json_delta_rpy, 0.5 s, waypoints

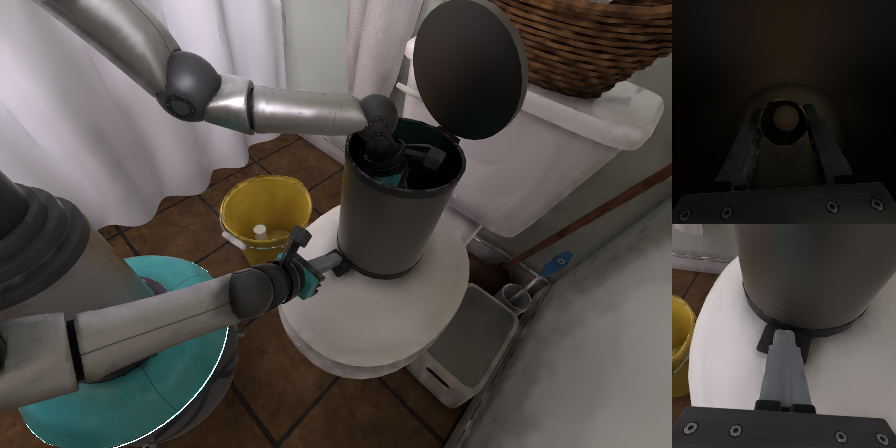R 397 121 446, 57 60 -56, 73 -68 1, 0. L 536 173 507, 40 -17 -90, -39 -92 0, 43. Camera 365 -201 966, 5 62 -78, 100 -1 6

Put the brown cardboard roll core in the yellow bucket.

{"right": {"position": {"x": -1.6, "y": -1.0, "z": -4.2}, "rotation": {"roll": -0.4, "pitch": 0.5, "yaw": 0.1}}, "left": {"position": {"x": 0.8, "y": 0.7, "z": 38.7}, "grip": 0.50}}
